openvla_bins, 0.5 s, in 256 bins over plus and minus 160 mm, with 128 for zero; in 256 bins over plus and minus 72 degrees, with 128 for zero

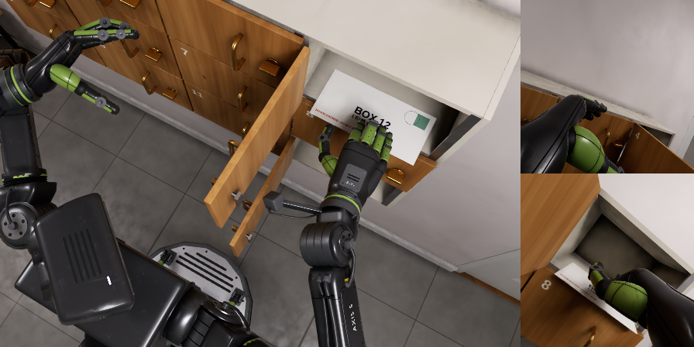R 167 -35 845, 23 -21 95, 35 -89 -29, 10, tips 69 80 80, 21 105 125, 4 106 125, -13 107 122, -29 104 102. L -214 -157 711, 95 25 18, -28 95 15, 96, tips 15 12 123, 21 -106 124, 4 -106 125, -13 -107 122, -28 -104 102. Camera 2163, -1 -30 -95

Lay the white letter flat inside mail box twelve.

132 132 140 156 139 122 104 93 89 163 128 113 129 128 112 128 128 113 128 128 122 132 128 129 128 128 128 128 255 128 128 128 128 128 128 128 128 128 128 128 128 128 128 128
